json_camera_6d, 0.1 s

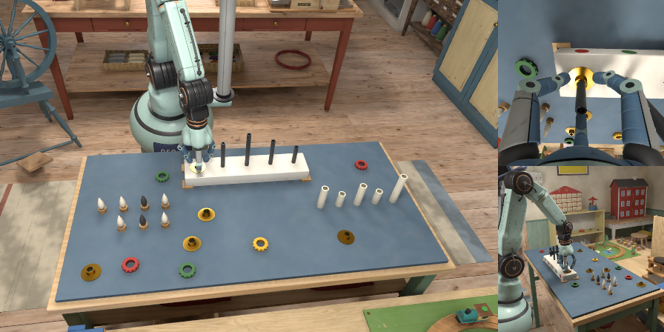R -160 -13 1212, -7 73 68, 93 29 -21, 39, tips 0 -27 146, 25 14 146, -23 14 147. Base. Camera 913, 6 -72 -69
{"arm": {"position": [-0.160, -0.013, 1.212], "rotation": [0.350, -0.622, 0.700, 0.934, 0.289, -0.210], "gripper": 0.039, "thumb": [0.000, -0.027, 0.146], "index": [0.025, 0.014, 0.146], "middle": [-0.023, 0.014, 0.147]}, "base": [0.000, 0.000, 0.000]}

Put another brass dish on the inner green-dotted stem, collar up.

{"arm": {"position": [-0.158, -0.037, 1.190], "rotation": [0.350, -0.622, 0.700, 0.934, 0.289, -0.210], "gripper": 0.039, "thumb": [0.000, -0.028, 0.147], "index": [0.025, 0.014, 0.146], "middle": [-0.024, 0.014, 0.146]}, "base": [0.000, 0.000, 0.000]}
